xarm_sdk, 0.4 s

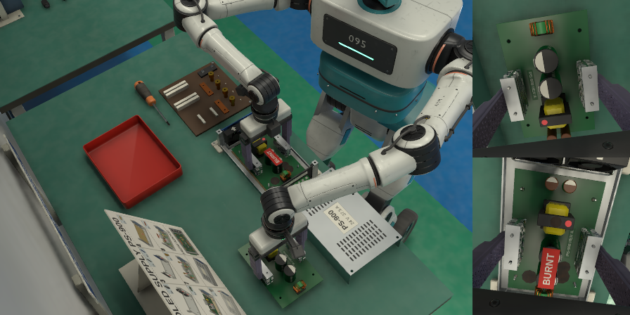R 378 -104 48, 0 1 -100, -97 26 0, 116. L 606 116 46, 0 0 -100, 97 -26 0, 116. Base. Camera 1035 475 1267, -40 -43 -81, -65 75 -8
right.set_servo_cartesian([377.8, -104.2, 48.3, 180.0, 0.3, -105.1])
right.set_gripper_position(768)
left.set_servo_cartesian([605.8, 115.8, 46.3, 180.0, 0.2, 75.1])
left.set_gripper_position(768)
base.move(0.0, 0.0, 0.0)

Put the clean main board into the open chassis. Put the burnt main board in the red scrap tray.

right.set_servo_cartesian([378.1, -104.5, 64.7, 180.0, 0.3, -105.1])
right.set_gripper_position(701)
left.set_servo_cartesian([606.4, 115.4, 62.7, 180.0, 0.2, 75.2])
left.set_gripper_position(701)
